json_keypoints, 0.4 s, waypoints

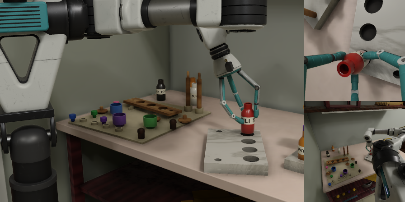R -7 -652 85, -30 -30 -91, 71 56 -42, 38, tips 0 -25 199, 21 14 199, -22 14 199. Base. Camera -1045 15 467, 91 -31 -26, -33 -94 -3
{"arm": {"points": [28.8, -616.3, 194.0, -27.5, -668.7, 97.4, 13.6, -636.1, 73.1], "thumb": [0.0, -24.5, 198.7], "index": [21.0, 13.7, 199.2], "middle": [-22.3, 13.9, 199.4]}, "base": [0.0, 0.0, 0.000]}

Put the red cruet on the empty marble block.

{"arm": {"points": [29.7, -618.0, 184.3, -21.6, -664.7, 84.1, 9.3, -640.5, 66.3], "thumb": [0.0, -15.6, 196.7], "index": [3.3, 6.3, 193.3], "middle": [-4.3, 5.7, 193.4]}}
